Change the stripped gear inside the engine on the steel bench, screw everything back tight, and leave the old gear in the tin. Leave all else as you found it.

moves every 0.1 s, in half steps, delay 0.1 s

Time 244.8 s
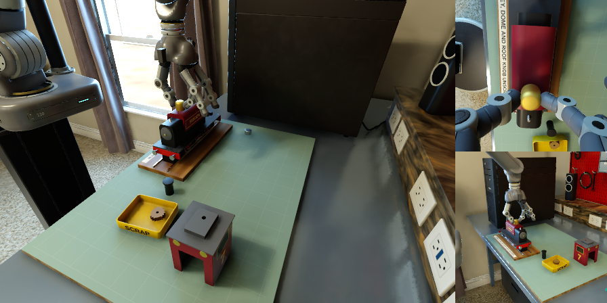C533 R467565418500600500587500451021t500476675i530599675m500521677r470598675e383443425

R500500500500596500500i500497501
R500500500500596500500
R500498500500596500500
R500498500500596498500
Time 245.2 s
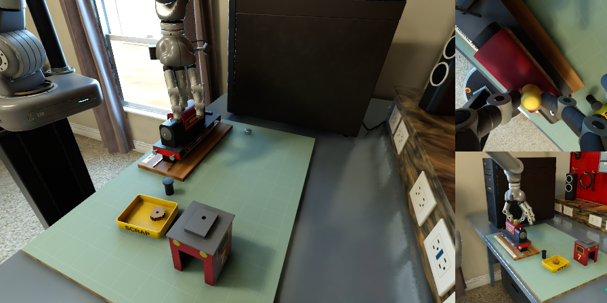C533 R467565418500600500531500405021t500476675i530595676m500521677r470595676e384443427

R498500500500596498500
R498500500500596500500
R500500500502596500500
R500498500500596500500
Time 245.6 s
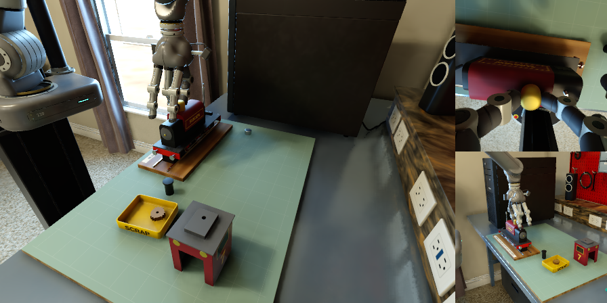C533 R467565418500600500458500409021t500476675i530595676m500521677r470595676e383443429

R498498500500596500500
R500500500500596500500
R500500500500596500500
R498498500500584500500t500517494m500475490
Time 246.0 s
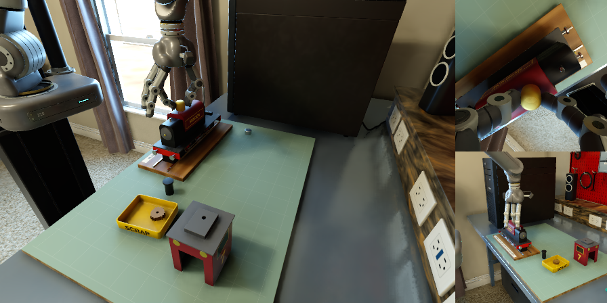C533 R467565418500600500408500462021t500476675i530595676m500521677r470595676e384443430

R498498500500546500500
hold
hold
Rt500515494m500478491
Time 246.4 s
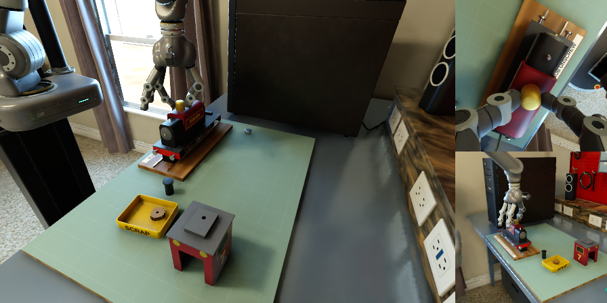C533 R467565418500600500400500500021t500476675i530595676m500520677r470595676e384443431

R500498500500494500500t500507498m500490497
R500498500500478500500t500499500m500501500
R500496500500460500500t500498500m500502500
R500492500500436500500t500497500m500502500
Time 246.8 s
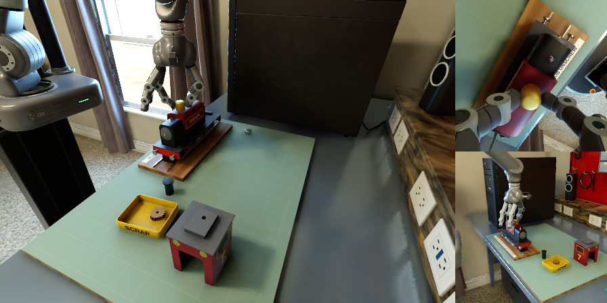C533 R467564418500600500401500488024t500475676i530595676m500522678r470595676e384443431

R500486500500414498500t500496500m500503500
R500484500500404498500
R500482498500402500500t500499500
R500488500500404502500t500499500i500514492m500502500r500514493
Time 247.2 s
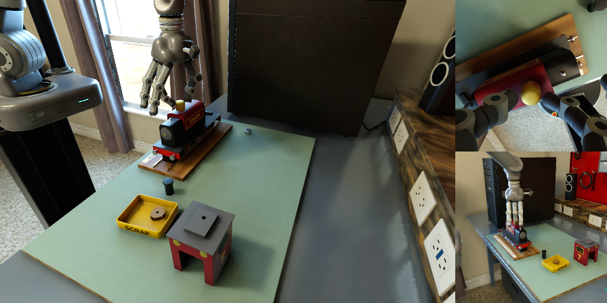C533 R467561418501600500436500423031t500471676i530595676m500525678r470595676e381442429

R500496500500404502500i500517491m500502500r500520489
R500500498500404500500t500499500i500517490m500502500r500522486
R500500500500402500500i500515490r500516489
R500500500500402500500i500513490m500501500r500511491
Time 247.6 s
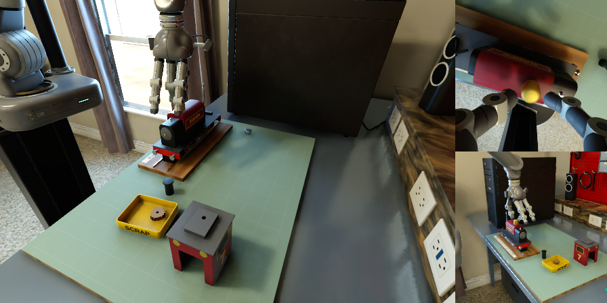C533 R467560418500600500506500400034t500470676i530614665m500527678r470618663e381442428

R500500500500404500500i500510492r500507495
R500500500500404500500i500506495
R500498500500404500500r500503497
R500498500500404500500
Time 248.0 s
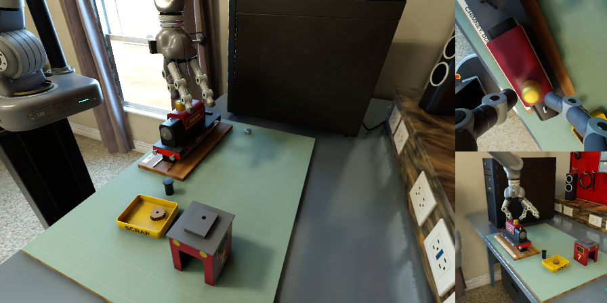C533 R467560418500600500566499425034t500470676i530624658m500528678r470623658e381442427

R500500500500404500500
R500500500500404502500
R500500500500404502500
R500500500500404500500
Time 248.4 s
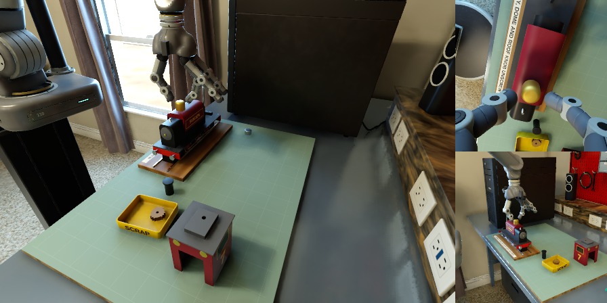C533 R467560418500600500599500490034t500470676i530625657m500528678r470624657e381442425

R498500500500404500500
R498500500500404500500e500500502
R500500500500404500500
R500500502500404500500
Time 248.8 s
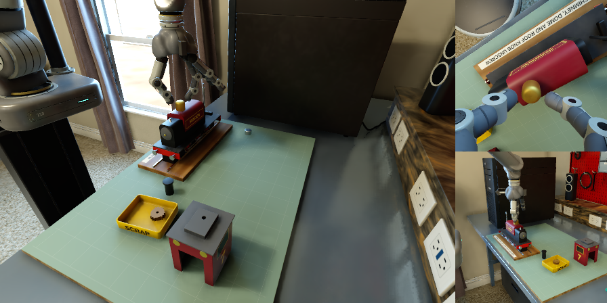C533 R467560419500600500580500560034t500470676i530625657m500528678r470624657e381442424

R500500498500404500500
R500500498500404500500
R500500500500404500500
R498506500500402500500
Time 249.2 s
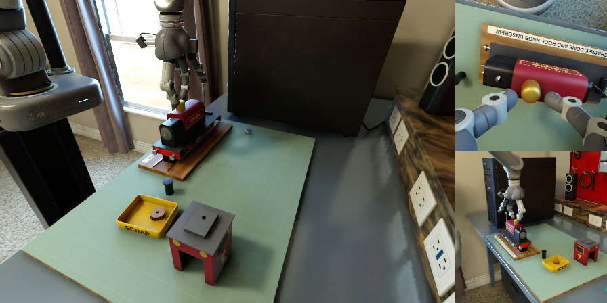C533 R467560419500600500517500598034t500470676i530625657m500528678r470624657e381442423

R498514500500400500500
R500518500498398500500
R500516500498400500500
R500510500500426500500
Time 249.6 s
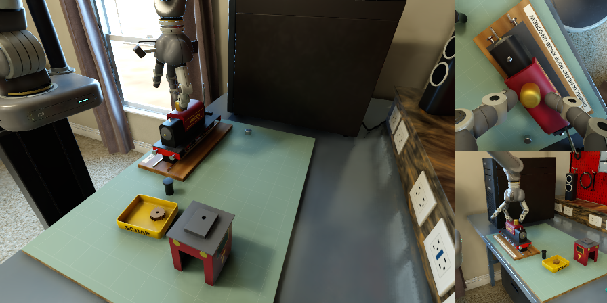C533 R467563419500600500443500582035t500470676i530625657m500528678r470624657e382443421

R500504498500468500500
hold
hold
R500500502500504500500t500505500m500496500
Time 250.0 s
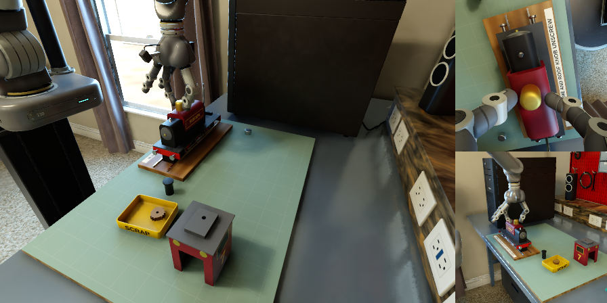C533 R467564418500600500425500566035t500470676i530625657m500528678r470624657e383443420

R500500500502506500500
R500500500502506500500m500496500
R500500500500508500500t500505500m500496500
R500500500500518500500t500503499i500499501m500496499r500499501
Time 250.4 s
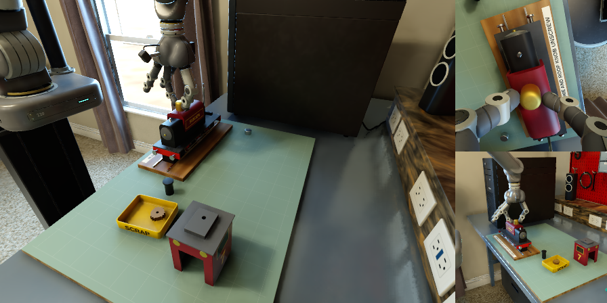C533 R467564419500600500428500569027t500474676i530625657m500524678r470624657e383443420

R500500500500534500500t500510497i500496503m500485495r500495505
R498502500500560500500t500517493i500493506m500474489r500493506
R498500500500584500500t500519492i500493506m500472487r500493506
R500500500500594500500t500520492i500492506m500472488r500492506
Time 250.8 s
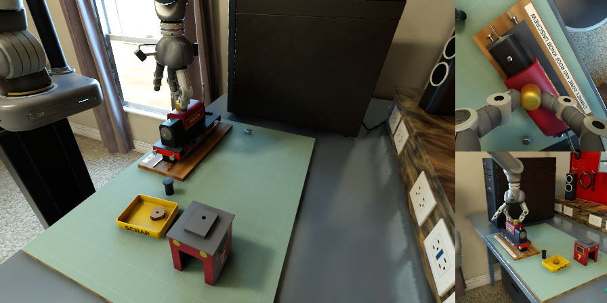C533 R467565419500600500465500594021t500476675i530619662m500521677r470619662e383443421

R500500500500596500500t500519493i500492506m500474489r500492506
R500498500500596500500t500518493i500492506r500492506
R500500502500596500500i500492505m500475489r500492505
R500500502500596500500i500492505r500492505
